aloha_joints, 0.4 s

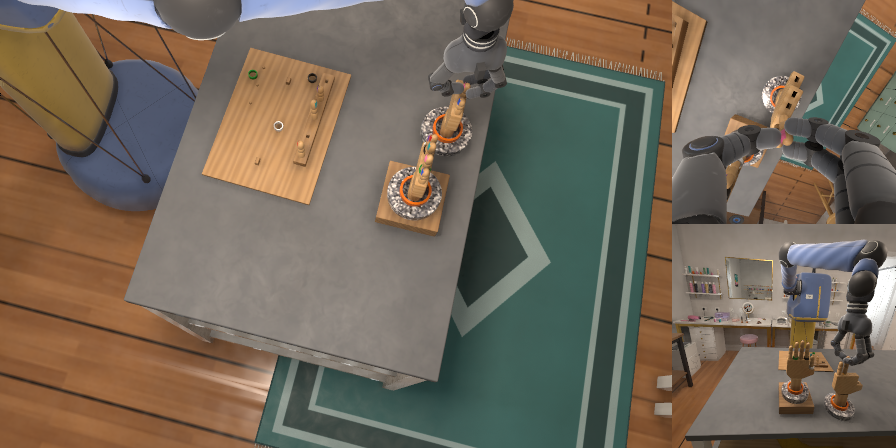R joints 107 13 -123 57 -71 27 115, 1027 -148 1051, 7 1 -100, 94 33 6, 1, tips 0 -14 158, 15 10 160, -15 9 160. Torso joints 729. Base. Camera 884 -809 2147, -5 29 -96, 98 20 1
[1.873, 0.227, -2.145, 0.988, -1.245, 0.472, 2.013, 0.01, 0.000, -0.014, 0.158, 0.015, 0.010, 0.160, -0.015, 0.009, 0.160, 0.729, 0.000, 0.000, 0.000]

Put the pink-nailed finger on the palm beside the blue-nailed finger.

[1.866, 0.229, -2.142, 0.991, -1.240, 0.464, 2.016, 0.00, 0.000, -0.011, 0.156, 0.015, 0.006, 0.158, -0.015, 0.007, 0.159, 0.729, 0.000, 0.000, 0.000]
